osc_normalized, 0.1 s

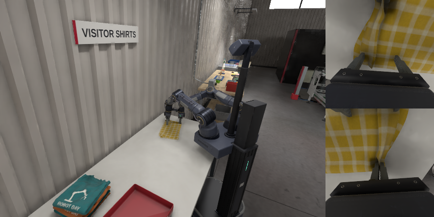R 564 49 20, -1 0 -100, 76 -65 -1, 3. L 646 153 14, 0 0 -100, -76 65 0, 88. Base. Camera -775 1093 889, 79 -48 -39, -51 -86 4

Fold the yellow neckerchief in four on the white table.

[0.000, 0.000, 0.000, 0.000, 0.000, 0.000, 0.90, 0.003, -0.007, -0.001, 0.000, 0.000, 0.000, -0.79, 0.000, 0.000, 0.000]
